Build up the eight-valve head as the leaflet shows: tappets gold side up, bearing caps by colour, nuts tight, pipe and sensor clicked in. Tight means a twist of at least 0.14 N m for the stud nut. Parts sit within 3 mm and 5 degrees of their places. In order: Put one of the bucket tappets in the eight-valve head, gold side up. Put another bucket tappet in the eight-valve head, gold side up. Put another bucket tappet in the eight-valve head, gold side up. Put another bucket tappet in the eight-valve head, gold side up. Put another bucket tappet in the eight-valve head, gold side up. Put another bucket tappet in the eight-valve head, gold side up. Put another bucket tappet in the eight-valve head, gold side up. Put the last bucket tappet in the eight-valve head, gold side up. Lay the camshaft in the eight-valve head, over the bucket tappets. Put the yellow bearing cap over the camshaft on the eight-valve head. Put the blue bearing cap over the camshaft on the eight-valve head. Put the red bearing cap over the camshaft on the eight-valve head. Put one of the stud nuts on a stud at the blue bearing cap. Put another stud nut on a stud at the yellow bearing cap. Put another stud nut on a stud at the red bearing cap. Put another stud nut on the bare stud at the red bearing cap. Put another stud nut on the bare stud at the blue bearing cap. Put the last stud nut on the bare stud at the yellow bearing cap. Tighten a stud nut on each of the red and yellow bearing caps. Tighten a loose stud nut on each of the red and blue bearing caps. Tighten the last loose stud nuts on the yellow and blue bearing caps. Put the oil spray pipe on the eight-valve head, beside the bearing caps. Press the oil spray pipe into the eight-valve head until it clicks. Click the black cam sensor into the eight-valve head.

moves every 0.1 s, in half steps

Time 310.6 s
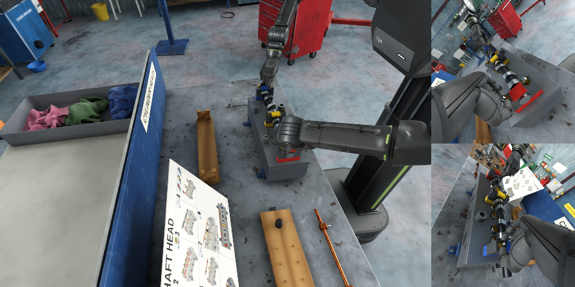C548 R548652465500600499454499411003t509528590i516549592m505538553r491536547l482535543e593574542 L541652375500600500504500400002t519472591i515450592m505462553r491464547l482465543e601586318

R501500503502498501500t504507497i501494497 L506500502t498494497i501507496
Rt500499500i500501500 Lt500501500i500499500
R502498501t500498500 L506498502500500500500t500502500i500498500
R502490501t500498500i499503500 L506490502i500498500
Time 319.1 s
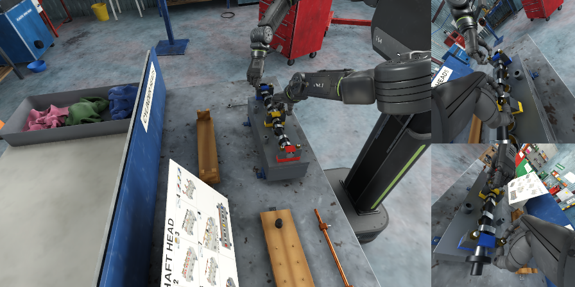C548 R534652465500600502475502403010t514524590i515556592m506536561r492533553l482532548e586578536 L553652421502600498549497413010t515477590i515445591m505463561r492466553l482467547e583573338

R505496489496362499500t500504501i500495500 L493494493503360507500i500504501
R505496489496364499500t500504500i500495500l500500502 L492492494503360507500t500496500i500505500m500500501
R504496493494398498500i500500499 L495492497503394507500t500497500
R504496498496438499500t500499499i500498499 L498494499501436506500i500500499
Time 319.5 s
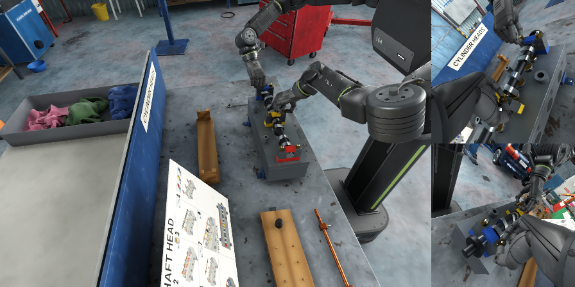C548 R534651464500600500544500410004t514527591i515552592m506536562r491534555l482533550e578584525 L551651420501600500594499466005t514474591i515449592m506464562r492466555l482468550e584588339

R506498499500476500500t501510494i502488493m500500499r500500498l500500498 L501496498501476503500t501496497i501506497e494506516
R506498499502512501500t503519488i505480487m500500497l501500498 L503498499499512502500t502485490i503516490m500500498r500500498l500499499
R502498501502560501500t503521487i505480486r500500497 L500500500500560500500t504477483i505522483m500500497l500500498
R501498503502602501500t503523486i505479485m500500497l501501498 L502500501498602499500t503478485i504520485r500500497e512448465
